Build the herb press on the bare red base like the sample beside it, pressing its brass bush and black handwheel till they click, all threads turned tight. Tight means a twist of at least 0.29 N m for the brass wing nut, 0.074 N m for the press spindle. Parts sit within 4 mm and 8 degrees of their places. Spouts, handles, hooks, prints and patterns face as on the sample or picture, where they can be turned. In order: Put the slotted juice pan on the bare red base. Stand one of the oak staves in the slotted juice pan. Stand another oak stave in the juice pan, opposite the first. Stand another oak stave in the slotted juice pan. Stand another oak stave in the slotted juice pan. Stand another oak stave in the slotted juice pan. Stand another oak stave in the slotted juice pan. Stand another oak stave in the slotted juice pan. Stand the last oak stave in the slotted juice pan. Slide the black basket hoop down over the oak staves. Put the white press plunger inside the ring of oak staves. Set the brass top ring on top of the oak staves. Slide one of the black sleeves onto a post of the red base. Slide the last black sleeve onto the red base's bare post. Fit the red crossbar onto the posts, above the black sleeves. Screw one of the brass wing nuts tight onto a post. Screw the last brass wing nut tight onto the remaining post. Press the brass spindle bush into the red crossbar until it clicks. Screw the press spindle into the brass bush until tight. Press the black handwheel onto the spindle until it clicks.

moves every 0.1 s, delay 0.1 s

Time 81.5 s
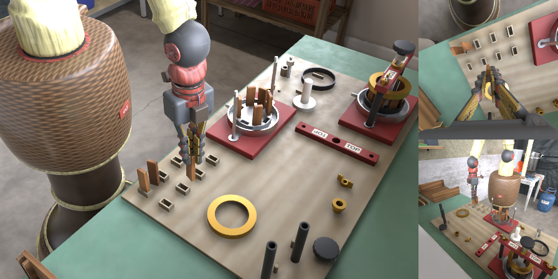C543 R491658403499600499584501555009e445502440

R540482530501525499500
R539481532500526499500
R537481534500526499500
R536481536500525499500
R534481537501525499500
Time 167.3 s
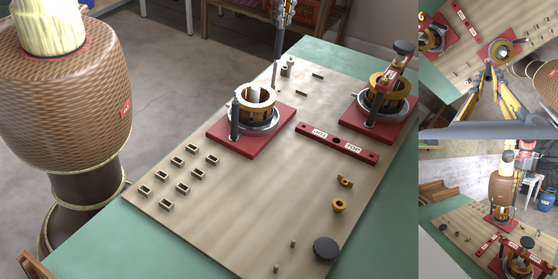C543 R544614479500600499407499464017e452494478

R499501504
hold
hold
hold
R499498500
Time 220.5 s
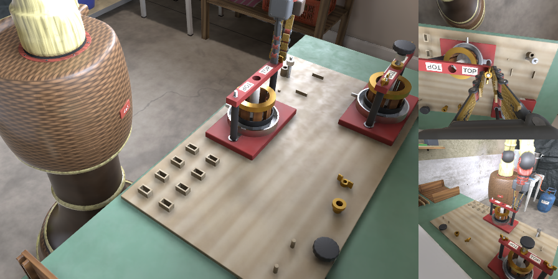C543 R544644482499600500556501583017e465506480

R499498500500555500500
R499498500499556500500
R499498500499556500500
R500498500499555500500
R500498500500555499500
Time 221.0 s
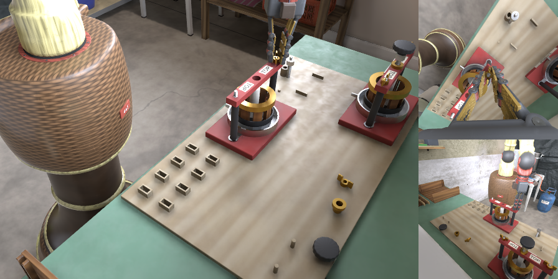C543 R544644482499600500600502497017e465506479

R500498500499555499500
R500499500499555500500
R501499500499555500500
R501499500500552499533
R501499500500534499500
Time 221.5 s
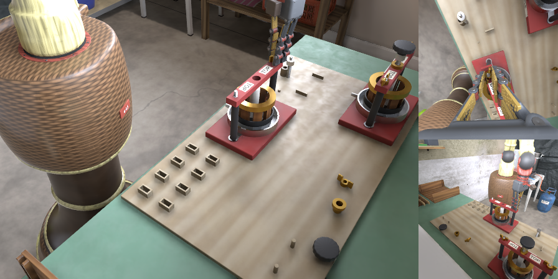C543 R544644482498600501552501414017e466506479

hold
hold
hold
hold
hold
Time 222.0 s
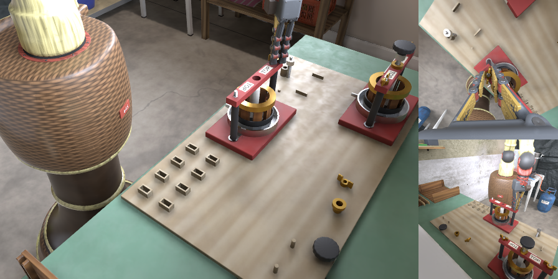C543 R544644483499600501524501403017e466506479

hold
R498498499
hold
hold
hold
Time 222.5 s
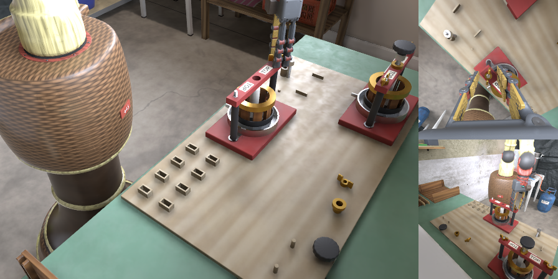C543 R545644483499600501524501403050e465505479

hold
hold
R498498499500477500500
R497498499500455500500
R498498500501445500500
R498499500501444500500
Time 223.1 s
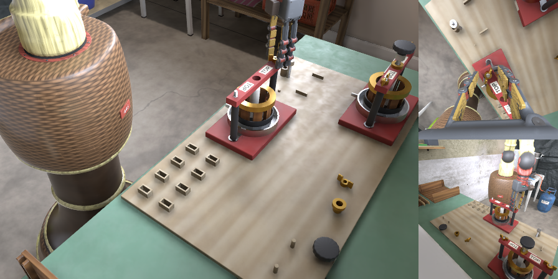C543 R544644482499600501553501415051e465505479

R499499499501443499500
R499498499501443500500
R499498499500444500500
R499498499500444500500
R498498499501444500500
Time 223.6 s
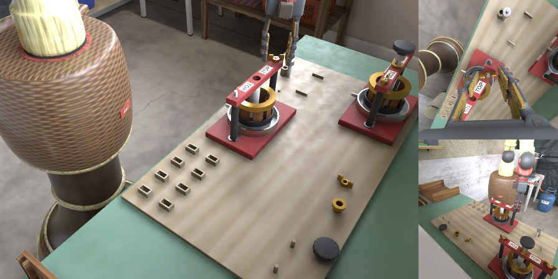C543 R545644483499600500600501502051e465506480

R499498499501443500500
R499499499501443500500
R499499499501444500500
R499498499500444500500
R499498499500444499500
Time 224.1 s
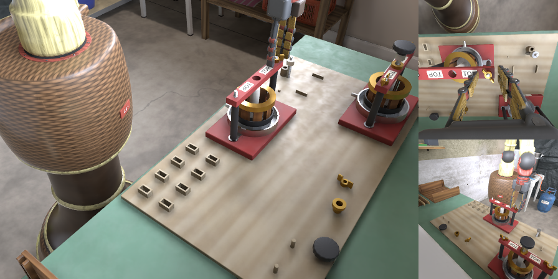C543 R544644482499600500550501586051e466506480

R498498500501444500500
R498498499501443500500
R499498499500443500500
R499498499500444500500
R499498500501444500500
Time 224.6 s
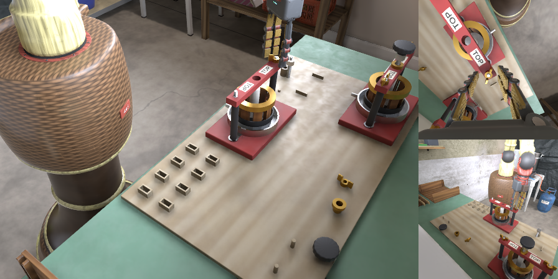C543 R544644482499600499452500588051e465505480

R499498500501444500500
R499499499501444500500
R499499499500443500500
R499498500500443499500
R498498500501444499500
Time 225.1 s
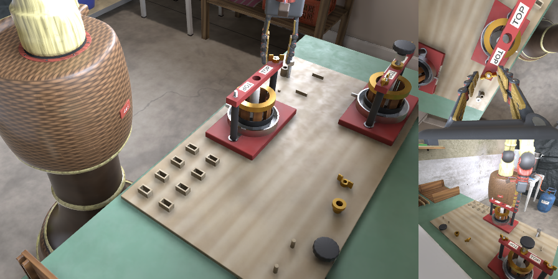C543 R545644482499600500400499504051e465506480

R498498500501444500500
R499498499501444500464
R499498499500443500500
R498498499500446500500
R498498500501461500500
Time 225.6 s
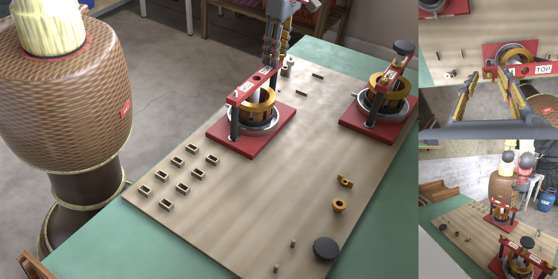C543 R545644482500600500445500417051e465505480

R499498500501478500500
R499499499500490500500
hold
hold
hold
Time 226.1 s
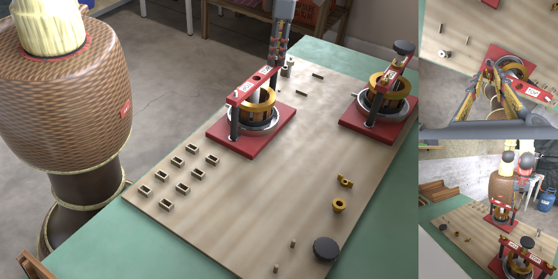C543 R545644483500600500482500402023e465505480

hold
hold
R499498499500523500497
R499498499500545500497
R499498499500554500500
